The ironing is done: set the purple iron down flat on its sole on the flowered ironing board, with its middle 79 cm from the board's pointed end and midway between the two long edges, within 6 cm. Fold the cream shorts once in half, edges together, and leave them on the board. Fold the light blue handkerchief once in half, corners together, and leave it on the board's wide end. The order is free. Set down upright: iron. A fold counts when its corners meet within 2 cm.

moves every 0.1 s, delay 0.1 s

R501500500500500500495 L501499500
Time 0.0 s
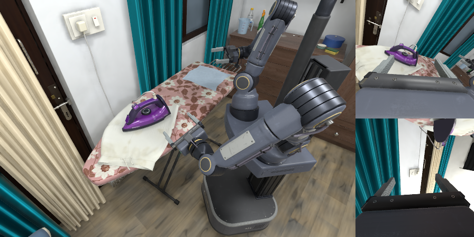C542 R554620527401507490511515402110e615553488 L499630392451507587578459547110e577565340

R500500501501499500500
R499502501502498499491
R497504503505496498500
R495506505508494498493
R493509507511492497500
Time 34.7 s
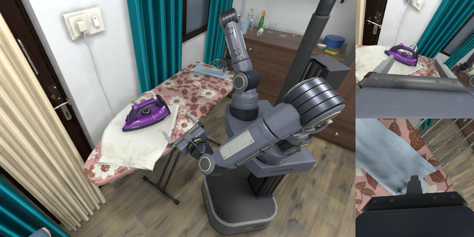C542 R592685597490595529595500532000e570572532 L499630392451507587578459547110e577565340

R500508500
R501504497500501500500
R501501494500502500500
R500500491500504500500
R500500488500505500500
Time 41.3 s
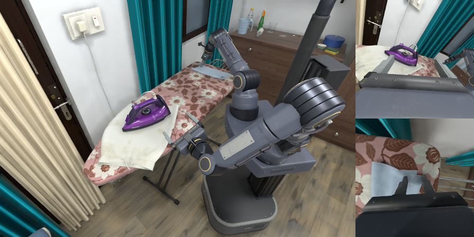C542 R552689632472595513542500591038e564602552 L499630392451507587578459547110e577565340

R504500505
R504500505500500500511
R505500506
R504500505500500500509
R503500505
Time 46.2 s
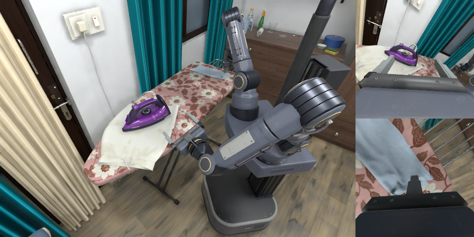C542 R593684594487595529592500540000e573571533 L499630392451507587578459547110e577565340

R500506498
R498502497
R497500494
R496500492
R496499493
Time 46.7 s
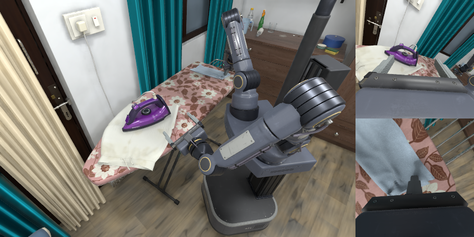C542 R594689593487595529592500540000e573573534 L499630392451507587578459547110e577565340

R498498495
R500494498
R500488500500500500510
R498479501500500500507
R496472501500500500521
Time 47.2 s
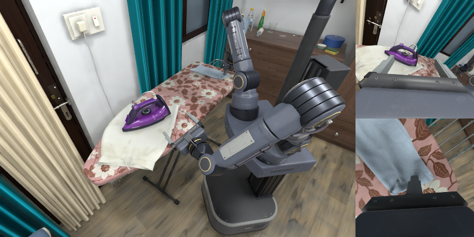C542 R592686590487595528592500540000e573570531 L499630392451507587578459547110e577565340

R489465502499501500500
R480462502498502499534
R472460502497504499500
R467460501497505499531
R466460501497505499500e504488476
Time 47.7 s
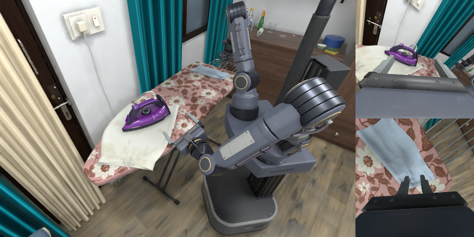C542 R584668591489596526593500537037e574561519 L499630392451507587578459547110e577565340

R465459501497504499514
R465460500496504499500
R467462500496505499500
R475472500
R482480500498502500500
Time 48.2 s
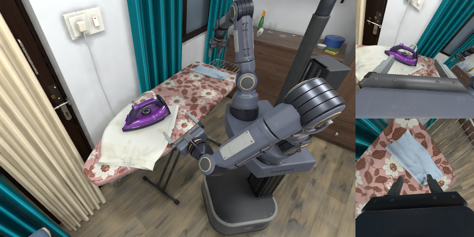C542 R566647592494598521596500529065e577556509 L499630392451507587578459547110e577565340

R492490500
hold
hold
hold
hold
R497499495500498500500
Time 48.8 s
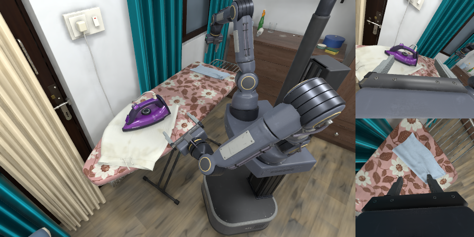C542 R561642592494598520596500527065e577556509 L499630392451507587578459547110e577565340

R492498488500495500500
R485497479501492500500
R479497470500488501500
R472497462500484501500
R468496458500482501500
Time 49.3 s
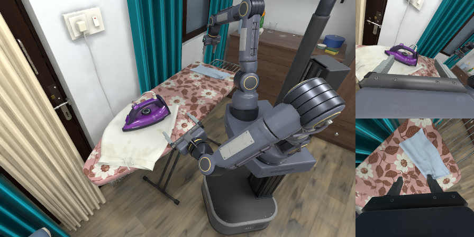C542 R554642584492598519592500539065e591554508 L499630392451507587578459547110e577565340

R466495455501481500500
R466495455501481500500
R465495454500480501500
R466495454500481501500
R466496454500481501500
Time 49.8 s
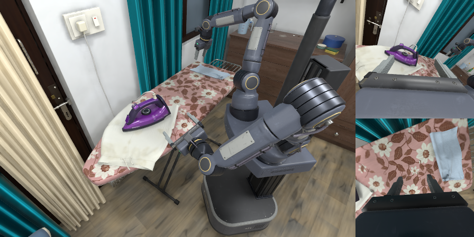C542 R538640563486597517576500565065e606556510 L499630392451507587578459547110e577565340

R466496454500481501500
R466496454500480501500
R467496455500481500500
R466495454500481500500
R466495455500481501500
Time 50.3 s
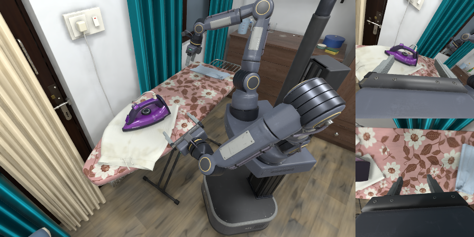C542 R517638537479597511546500589065e601556511 L499630392451507587578459547110e577565340

R466496454500480501500
R466498454500481501500
R466499455500481501500
R465500456500481500500
R465501456500481500500
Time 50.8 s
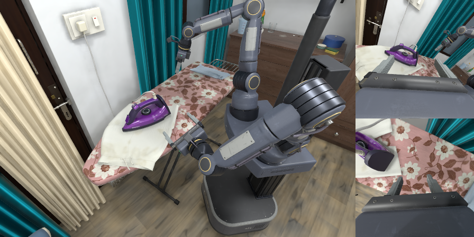C542 R501636515476597504516500599065e587554507 L499630392451507587578459547110e577565340

R465502456499481500500
R466502457499481500500
R466503457500481500500
R465503456500481500500e462508477
R466502457500481500500
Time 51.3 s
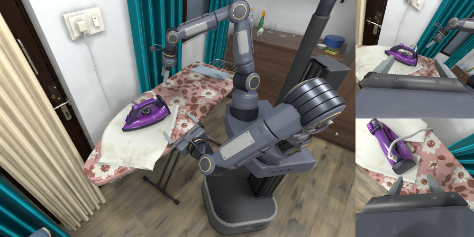C542 R479638489478597495477500597065e567555497 L499630392451507587578459547110e577565340

R466502457500481501500
R467502459500482501500
R469502461500483500500
R474502467499485500500
R482501478499490500500
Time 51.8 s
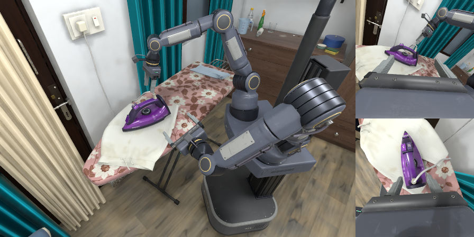C542 R463639468481597489448500586065e547563486 L499630392451507587578459547110e577565340

R489500486500494501500
R495499493500497501500
hold
hold
hold
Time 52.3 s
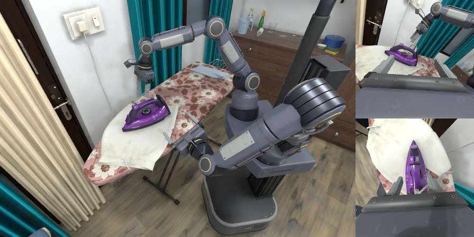C542 R455640459483597486437500578065e541567482 L499630392451507587578459547110e577565340

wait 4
R501504502500500500497
R502510502
R502518502500501500500
R501524502
R501529502500501500500
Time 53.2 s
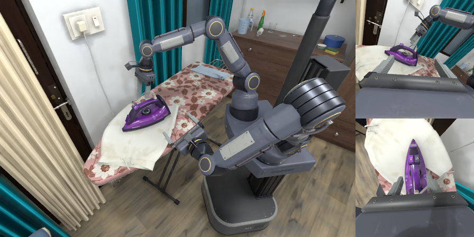C542 R455644460482597486437500578062e540567483 L499630392451507587578459547110e577565340

R501531501500501500500
R500530500
R500527500
R500522500
R500518500
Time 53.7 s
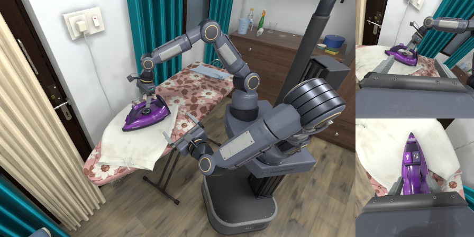C542 R455660460482597486438500579062e536571482 L499630392451507587578459547110e577565340

R500512500
R500507500
hold
hold
R501500500500500500460
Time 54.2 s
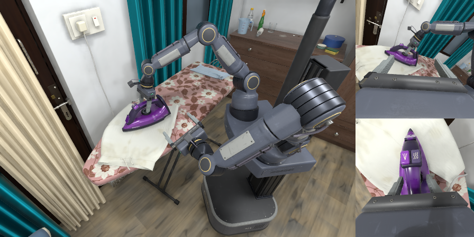C542 R454666460482597486438500579062e534573482 L499630392451507587578459547110e577565340

R501500500500500500460
R501500500500500500460
hold
R501499500500500500460
R501499501500500500462
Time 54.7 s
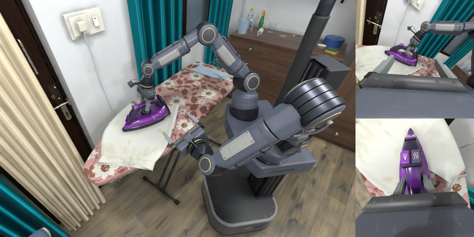C542 R455666460483598486438500579038e534573482 L499630392451507587578459547110e577565340

hold
hold
R501497501
R501493501
R501488501
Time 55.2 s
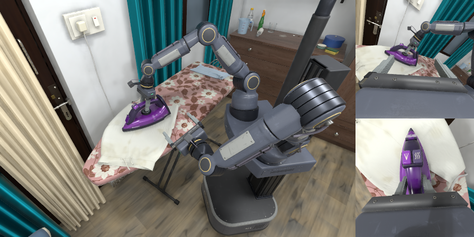C542 R455666460483598486438500579038e534573482 L499630392451507587578459547110e577565340

R501481500
R500475499
R501470499
R501473500
R501481500
